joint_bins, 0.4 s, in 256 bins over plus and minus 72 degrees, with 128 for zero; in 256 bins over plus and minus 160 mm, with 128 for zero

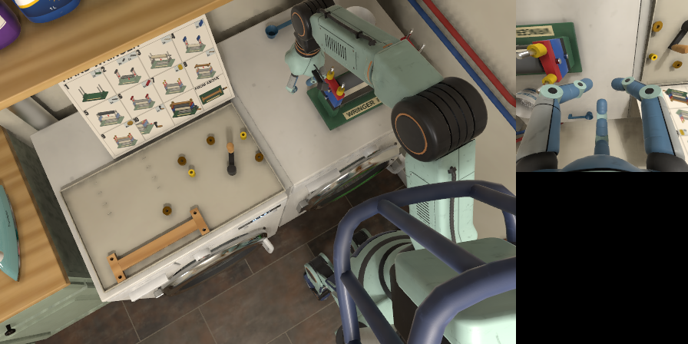R joints 2 23 88 1 62 -57, 523 -14 209, 1 1 -100, 58 81 1, 34, tips 0 -24 146, 21 12 146, -22 12 147. Torso joints 287. Base. Camera 125 349 1125, 25 -15 -96, -51 -86 0

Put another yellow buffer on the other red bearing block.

114 137 130 125 118 169 60 128 128 128 128 128 128 128 128 128 128 128 128 128
